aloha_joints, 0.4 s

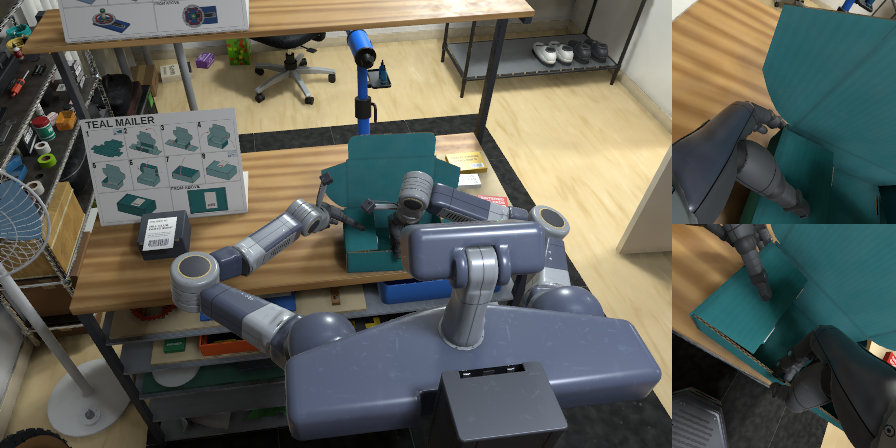R joints 15 86 -72 88 68 -101 67, 476 -9 943, -32 0 -95, 95 1 -32, 8, tips 16 31 125, 23 54 127, 4 54 124, -13 54 121, -28 54 109. L joints 46 95 -99 91 80 -36 104, 607 97 939, 14 -79 -59, -84 -41 35, 96, tips 11 16 121, 21 -93 127, 4 -106 125, -12 -104 122, -28 -105 102. Torso joints 483. Base. Camera -390 225 1926, 70 -6 -71, -11 -99 -2
[0.810, 1.663, -1.721, 1.587, 1.405, -0.624, 1.813, 1.00, 0.011, 0.016, 0.121, 0.021, -0.093, 0.127, 0.004, -0.106, 0.125, -0.012, -0.104, 0.122, -0.028, -0.105, 0.102, 0.256, 1.504, -1.252, 1.544, 1.180, -1.768, 1.177, 0.08, 0.016, 0.031, 0.125, 0.023, 0.054, 0.127, 0.004, 0.054, 0.124, -0.013, 0.054, 0.121, -0.028, 0.054, 0.109, 0.483, 0.000, 0.000, 0.000]

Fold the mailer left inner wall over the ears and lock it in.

[0.646, 1.772, -1.721, 1.404, 1.642, -0.942, 1.610, 0.89, 0.013, 0.005, 0.124, 0.021, -0.106, 0.124, 0.004, -0.106, 0.125, -0.012, -0.107, 0.122, -0.028, -0.104, 0.102, 0.400, 1.641, -1.184, 1.616, 1.299, -1.726, 1.003, 0.54, 0.015, 0.014, 0.124, 0.021, 0.081, 0.125, 0.004, 0.079, 0.125, -0.012, 0.079, 0.122, -0.028, 0.081, 0.109, 0.483, 0.000, 0.000, 0.000]
